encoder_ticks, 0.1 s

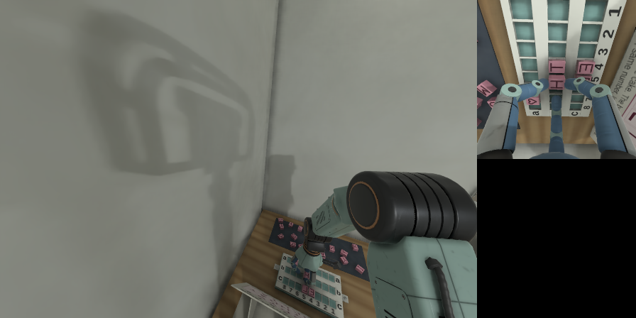R joints 11 29 113 4 29 -136, 422 -89 43, 0 0 -100, -52 85 0, 28, tips 0 -22 146, 19 12 146, -18 10 145. Torso joints 261. Base. Camera 65 203 742, 90 -7 -44, -7 -100 0
2176,2382,3334,2088,2382,503,28,0,-22,146,19,12,146,-18,10,145,261,0,0,2048

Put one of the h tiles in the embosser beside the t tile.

2175,2392,3332,2089,2374,504,24,0,-20,145,17,9,145,-18,11,145,261,0,0,2048
